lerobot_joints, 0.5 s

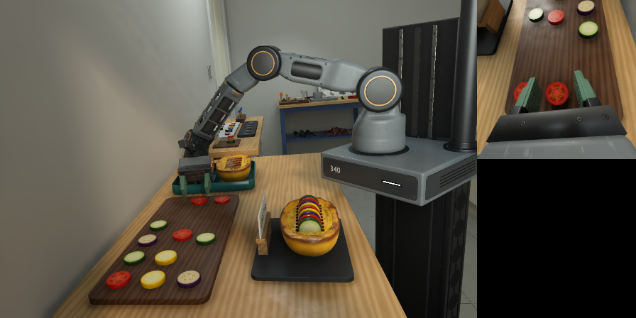R joints 51 66 73 55 76 41, 494 -295 907, 46 70 -55, 83 -55 0, 58. Torso joints 578. Base. Camera 902 586 1253, -52 -81 -27, -82 56 -10
{"j1.pos": 50.9, "j2.pos": 65.8, "j3.pos": 72.6, "j4.pos": 55.4, "j5.pos": 76.0, "j6.pos": 40.9, "grip.pos": 61, "t1.pos": 578.1, "forward.pos": 0.0, "left.pos": 0.0, "turn_left.pos": 0.0}

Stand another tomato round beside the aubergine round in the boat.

{"j1.pos": 51.0, "j2.pos": 67.0, "j3.pos": 73.3, "j4.pos": 55.7, "j5.pos": 75.1, "j6.pos": 39.4, "grip.pos": 58, "t1.pos": 578.1, "forward.pos": 0.2, "left.pos": 0.0, "turn_left.pos": 0.0}
